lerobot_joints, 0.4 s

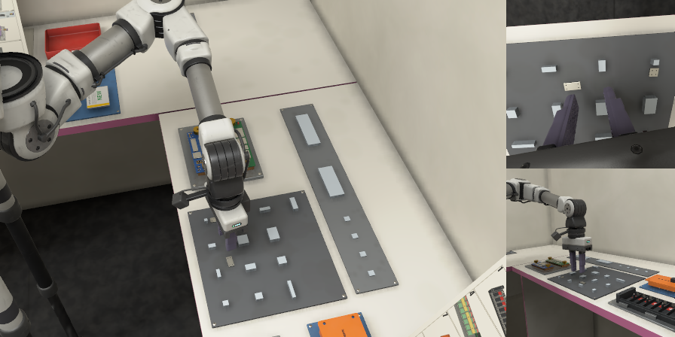R joints -37 101 103 131 90 74 83, 563 -157 51, -1 0 -100, -8 100 0, 32. Torso joints 663. Base. Camera 389 -861 1018, 21 65 -73, 95 -31 0
{"j1.pos": -37.5, "j2.pos": 100.6, "j3.pos": 102.7, "j4.pos": 130.9, "j5.pos": 89.7, "j6.pos": 73.7, "j7.pos": 83.2, "grip.pos": 29, "t1.pos": 662.8, "forward.pos": 0.0, "left.pos": 0.0, "turn_left.pos": 0.0}

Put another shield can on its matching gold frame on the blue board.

{"j1.pos": -32.2, "j2.pos": 98.5, "j3.pos": 105.6, "j4.pos": 128.9, "j5.pos": 93.1, "j6.pos": 72.7, "j7.pos": 86.2, "grip.pos": 29, "t1.pos": 662.8, "forward.pos": 0.0, "left.pos": 0.0, "turn_left.pos": 0.0}
